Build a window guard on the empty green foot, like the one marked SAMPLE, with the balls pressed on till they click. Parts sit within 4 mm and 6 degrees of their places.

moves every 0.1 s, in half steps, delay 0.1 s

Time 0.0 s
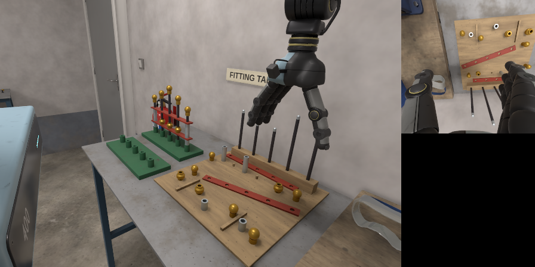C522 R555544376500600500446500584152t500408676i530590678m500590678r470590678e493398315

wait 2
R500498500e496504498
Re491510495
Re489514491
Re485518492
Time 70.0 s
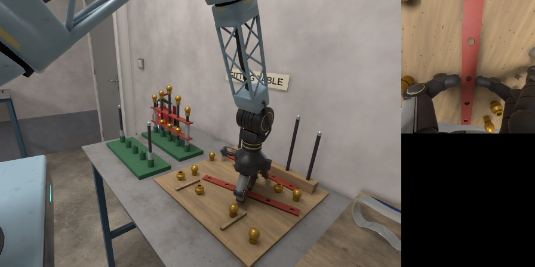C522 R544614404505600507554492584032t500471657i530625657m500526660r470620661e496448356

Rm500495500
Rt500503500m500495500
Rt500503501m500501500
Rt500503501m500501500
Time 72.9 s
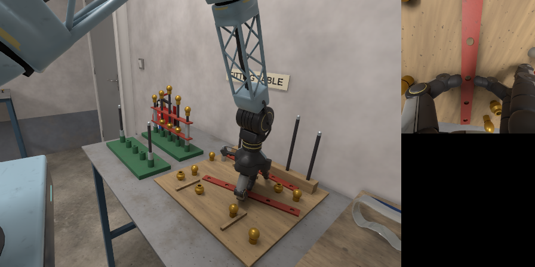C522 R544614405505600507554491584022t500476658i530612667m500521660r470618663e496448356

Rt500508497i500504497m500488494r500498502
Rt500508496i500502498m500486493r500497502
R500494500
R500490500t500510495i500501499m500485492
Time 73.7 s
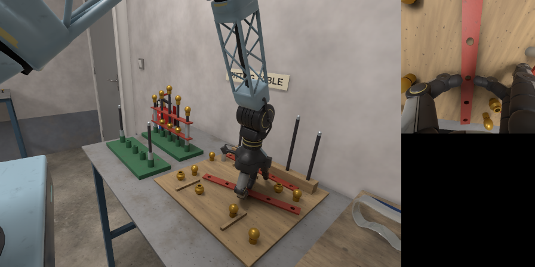C522 R544611404505600507554491584022t500476658i530611668m500521661r470608669e493445355

R500464498m500481489r500495503
R502478498
Rt500513493i500499501m500479489r500496502
Rt500514492i500498501m500479488r500497502
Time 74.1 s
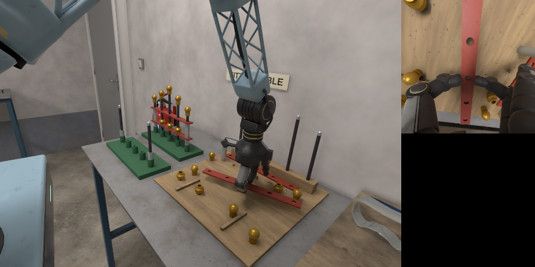C522 R544606404505600507554491584021t500476659i530613667m500521661r470604672e492442354

hold
Ri500498501m500478487r500497502
Rt500515491i500495503m500477486r500497501
Rt500516491i500494504m500476486
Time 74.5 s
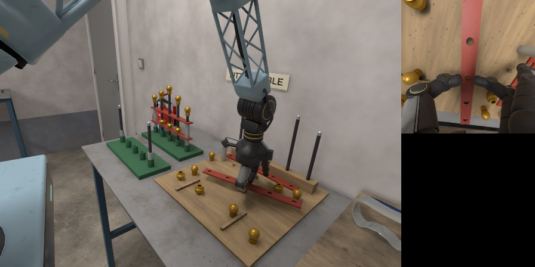C522 R544606404505600507554491584021t500476659i530610669m500521661r470600674e492442354

Ri500494504m500476485r500497501
R500492500
R500474500t500516490m500475485r500497501
R498448500
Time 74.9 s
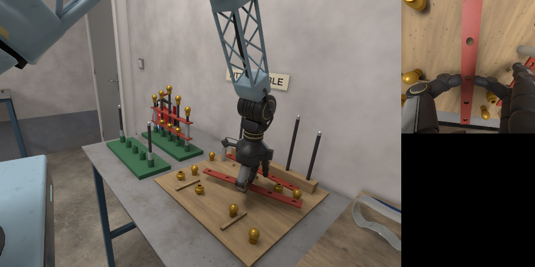C522 R544605404505600507554491584021t500476659i530603673m500521661r470597675e492442354

R492418501
R482398504
R459396514500502500500
R434408523500506500500
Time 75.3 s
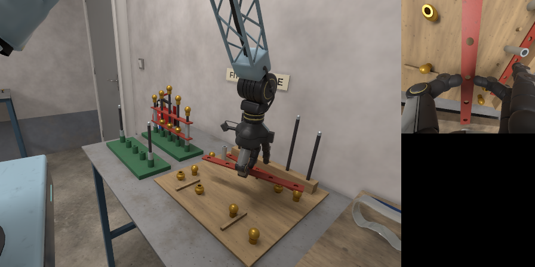C522 R541586406505600508555491583021t500476659i530603673m500521661r470595676e482431346

R411428530498506500500
R399442533498506500500
R395448533500506502500
R395450533500508502500
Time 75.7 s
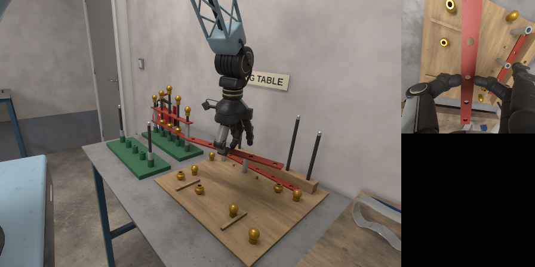C522 R524575411506600507558491581021t500476659i530603673m500521661r470595676e470424344

R395448533500508500500
R395448535498508500500
R395448535500506500500
R397450533500506502500
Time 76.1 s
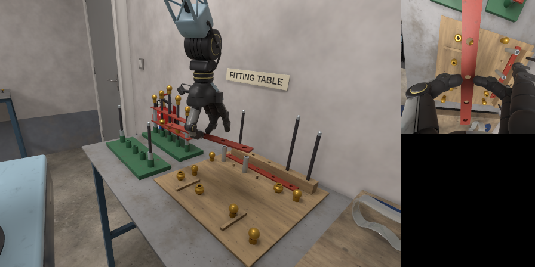C522 R503565418506600507563491577021t500476659i530603673m500521661r470595676e456418341

R397448537500506502500
R400448545498508502500
R407448556498508500500
R417448565500508500500
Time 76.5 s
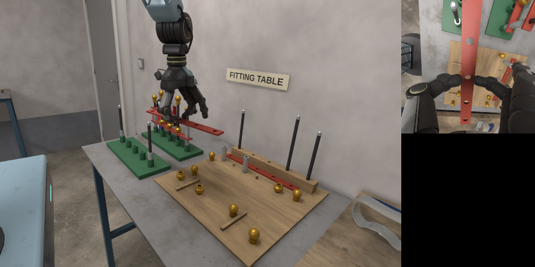C522 R483555426506600506567491574021t500476659i530603673m500521661r470595676e445414338

R422448575500506500500
R426448580500506502500e467512526
R428450582500506502500
R428450582502508500500
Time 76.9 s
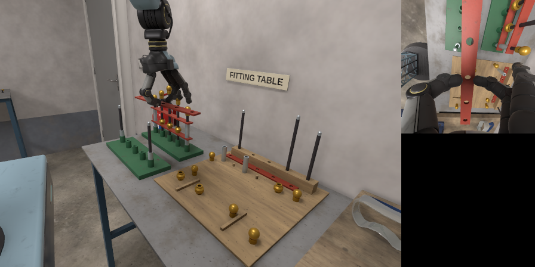C522 R465544444506600506571492570021t500476659i530603673m500521661r470595676e436416343

R428448580502508500500
R426448582500506500500
R428450582500506502500
R428454582500506502500
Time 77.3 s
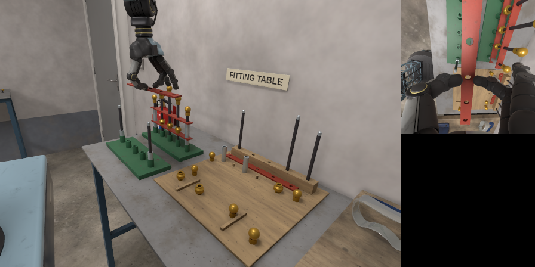C522 R452535459507600505574492567021t500476659i530603673m500521661r470595676e431419349

R430474580502506500500
R435504573502506500500
R455554549
R480592524
